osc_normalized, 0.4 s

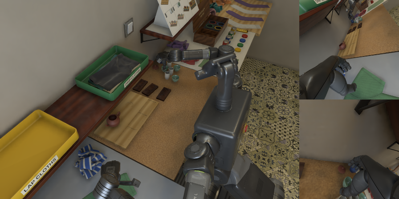R 572 -446 100, 22 -15 -96, 80 -54 27, 74, tips 15 3 125, 21 92 126, 4 92 125, -12 92 122, -27 90 109. L 349 392 125, 6 -8 -99, -56 82 -10, 46, tips 15 -16 124, 21 -77 125, 4 -78 125, -13 -78 122, -28 -80 109. Base. Camera 13 690 1047, 35 -60 -72, -87 -49 0

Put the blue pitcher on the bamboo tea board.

[0.128, -0.375, -0.022, 0.006, 0.004, -0.131, -0.46, 0.001, -0.006, -0.007, 0.000, 0.001, -0.006, 0.000, -0.006, 0.000, 0.000, 0.000, 0.000, 0.000, 0.000, 0.000, 0.000, 0.000, 0.000, 0.000, 0.000, 0.000, 0.03, 0.000, 0.000, 0.000, 0.000, 0.000, 0.000, 0.000, 0.000, 0.000, 0.000, 0.000, 0.000, 0.000, 0.000, 0.000, 0.000, 0.000, 0.000]
